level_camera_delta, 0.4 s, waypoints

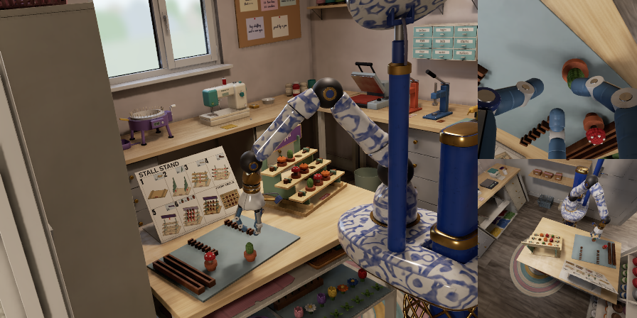R -29 740 1366, -7 99 7, -58 1 -81, 34, tips 0 -25 147, 22 12 147, -22 12 147. Base. Camera 1661, -3 33 94, 99 10 0

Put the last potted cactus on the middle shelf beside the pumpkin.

R484521477500492495501t500500500i500500500m500500500
